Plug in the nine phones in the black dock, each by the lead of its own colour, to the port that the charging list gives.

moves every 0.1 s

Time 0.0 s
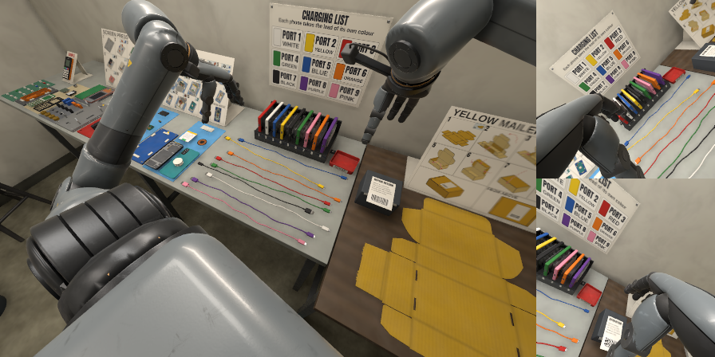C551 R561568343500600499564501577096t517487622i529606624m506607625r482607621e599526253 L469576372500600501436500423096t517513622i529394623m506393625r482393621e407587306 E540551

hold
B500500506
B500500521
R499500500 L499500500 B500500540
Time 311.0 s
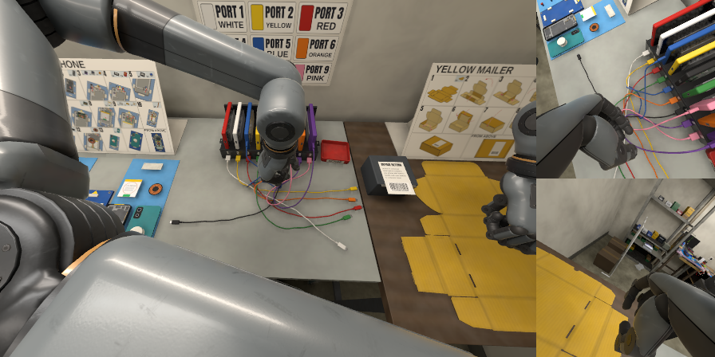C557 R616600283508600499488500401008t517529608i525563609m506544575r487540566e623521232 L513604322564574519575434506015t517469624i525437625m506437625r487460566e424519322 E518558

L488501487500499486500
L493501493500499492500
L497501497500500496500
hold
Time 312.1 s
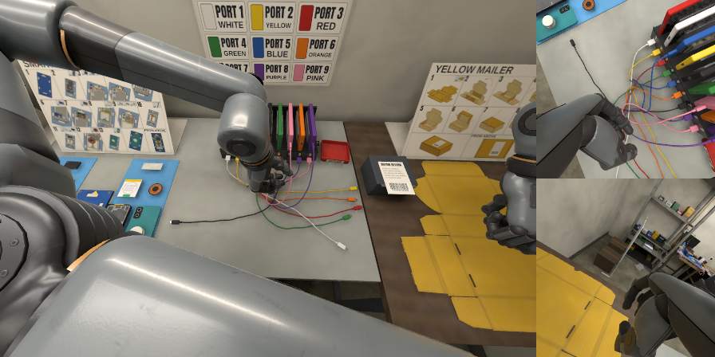C557 R616600283508600499488500401008t517529608i525563609m506544575r487540566e623521232 L510604319575564520564423507015t517469624i525437625m506437625r487460566e413521317 E518558

hold
hold
R497494502
R492490505
R479495513500502500500
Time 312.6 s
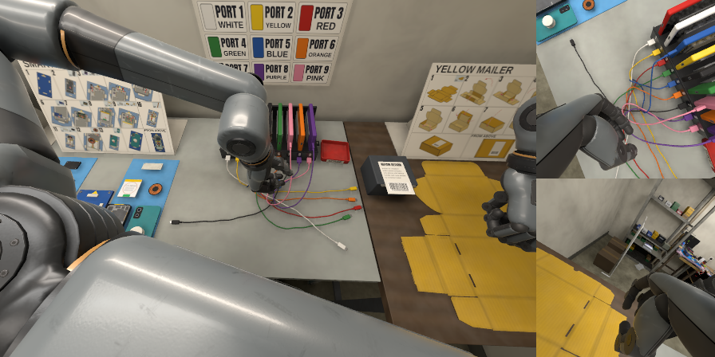C557 R614598284508600499488500401008t517529608i525563609m506544575r487540566e623520232 L510604319575564520564423507015t517469624i525437625m506437625r487460566e412521317 E518558

R467504522499503500500e494496532
R460513528499505500500e492500542
R457519530499507501500e490504544
R456523529499508501500
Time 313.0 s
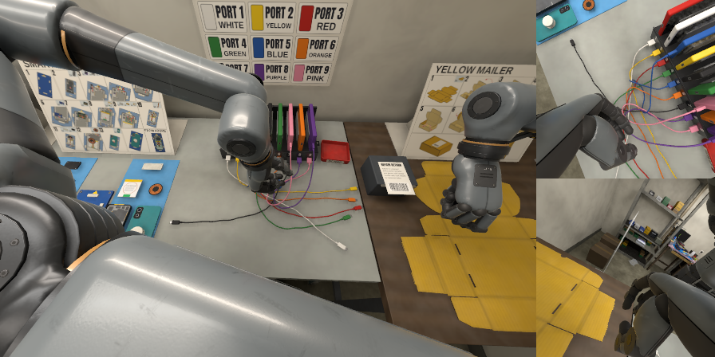C557 R598603295508600497481498402008t517529608i525563609m506544575r487540566e620521249 L510604319575564520564423507015t517469624i525437625m506437625r487460566e413521317 E518558

R457525528500508501500
R458526528500508501500
R459527528500508501500
R459529529500508502500
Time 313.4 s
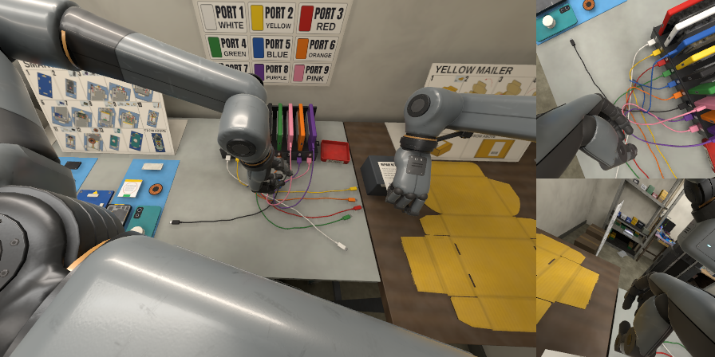C557 R580614307507600494469496405008t517529608i525563609m506544575r487540566e613528267 L510604319575564520564423507015t517469624i525437625m506437625r487460566e413521317 E518558

R460531527500508502500e477523535
R463532525500507501500
R467534523500505501500
R474533517501504501500
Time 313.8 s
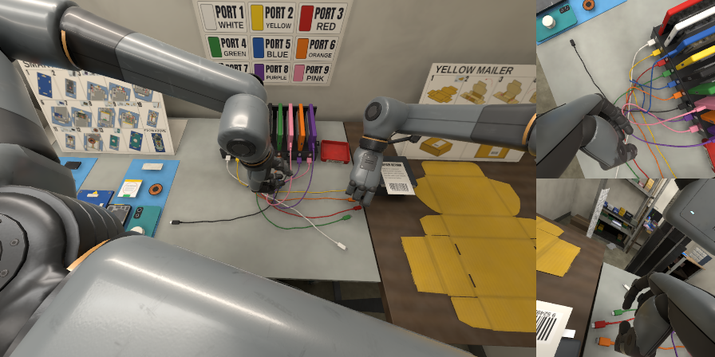C557 R564628318505599491460494408008t517529608i525563609m506544575r487540566e602539282 L510604319575564520564423507015t517469624i525437625m506437625r487460566e413521317 E518558

R483530511
R491522506
R497514502
R500507501
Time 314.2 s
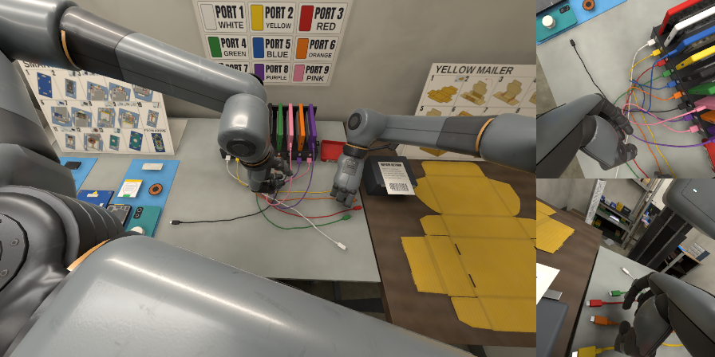C557 R559638321505600492458495409008t517529608i525563609m506544575r487540566e597547285 L510604319575564520564423507015t517469624i525437625m506437625r487460566e413521317 E518558

hold
hold
hold
R500501500501500502500
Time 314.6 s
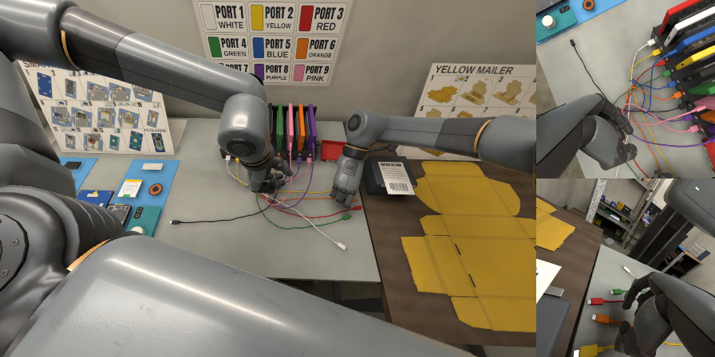C557 R559639322504600493458495409008t517529608i525563609m506544575r487540566e597547286 L510604319575563520564423507015t517469624i525437625m506437625r487460566e413521317 E518558

R501503500502500504500
R502507500503501506500
R503510500504501509500
R507510499504500509500
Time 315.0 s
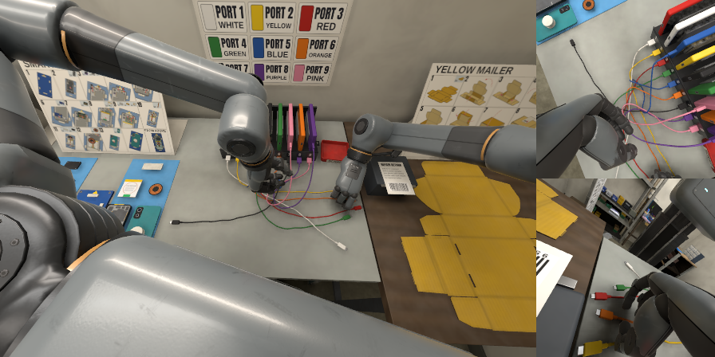C557 R559642322495600497458495409008t517529608i525563609m506544575r487540566e600549283 L510604319575563520564423507015t517469624i525437625m506437625r487460566e413521317 E518558

R511508499504500508500
R513505499
R513502498501500502500
R511501499
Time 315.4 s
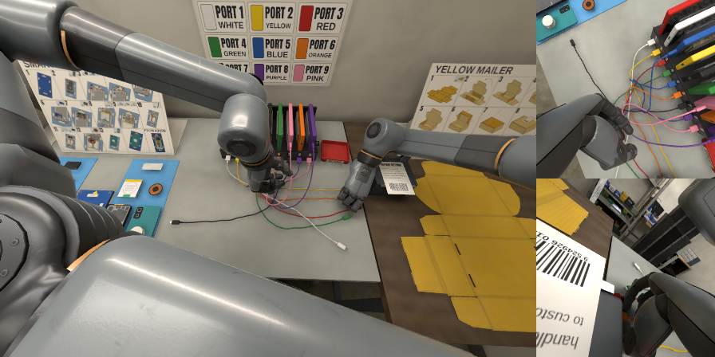C557 R565644322487599501458495409008t517529608i525563609m506544575r487540566e604551279 L510604319575563520564423507015t517469624i525437625m506437625r487460566e413521317 E518558

R509501499
R507500499
R505500500
hold
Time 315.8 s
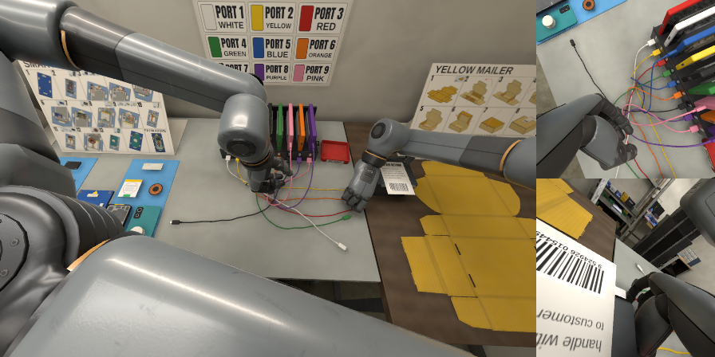C557 R567644322487599501458496409008t517529608i525563609m506544575r487540566e605551278 L510604319575563520564423507015t517469624i525437625m506437625r487460566e413521317 E518558

hold
Rt501502500i500498500
Rt500504500i499496500
Rt500504500
